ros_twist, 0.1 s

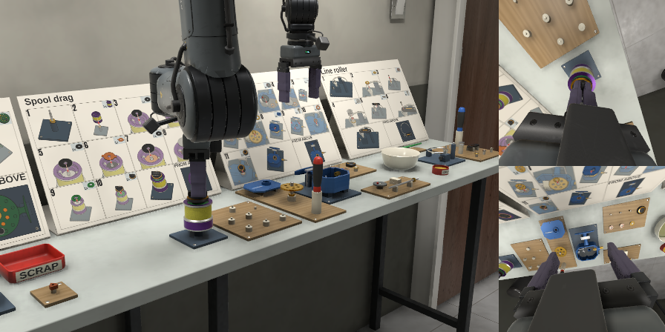R 379 -321 1033, 0 0 -100, 0 -100 0, 94. L 256 82 901, 0 0 -100, -77 64 0, 7. Camera -637 734 1254, 72 -64 -27, -66 -75 0

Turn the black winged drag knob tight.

right_twist: {linear: {x: 0.000, y: 0.000, z: 0.000}, angular: {x: 0.00, y: 0.00, z: 0.00}}
right_gripper: {position: 0.094}
left_twist: {linear: {x: -0.004, y: 0.002, z: 0.000}, angular: {x: 0.00, y: 0.00, z: -2.13}}
left_gripper: {position: 0.000}
